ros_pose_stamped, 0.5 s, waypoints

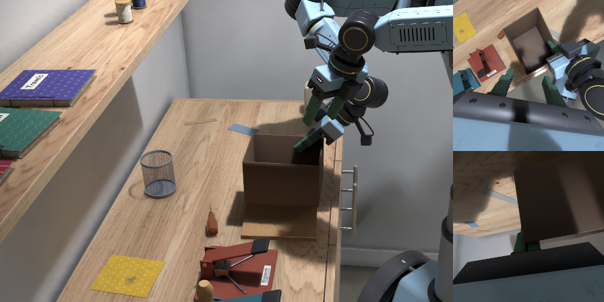R 480 -171 144, 49 -52 -69, 73 69 0, 2. L 524 -51 284, 15 -34 -93, -99 -5 -14, 60. Camera 1313 828 893, -46 -73 -50, -82 56 -7
right_pose: {position: {x: 0.4797, y: -0.1705, z: 0.1436}, orientation: {x: 0.363, y: 0.846, z: -0.155, w: 0.359}}
right_gripper: {position: 0.0025}
left_pose: {position: {x: 0.5241, y: -0.0507, z: 0.2836}, orientation: {x: 0.704, y: -0.684, z: 0.177, w: 0.070}}
left_gripper: {position: 0.0599}

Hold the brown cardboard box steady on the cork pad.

right_pose: {position: {x: 0.4786, y: -0.1623, z: 0.1440}, orientation: {x: 0.356, y: 0.850, z: -0.148, w: 0.360}}
right_gripper: {position: 0.0003}
left_pose: {position: {x: 0.5559, y: -0.0624, z: 0.2384}, orientation: {x: 0.852, y: -0.467, z: 0.219, w: 0.086}}
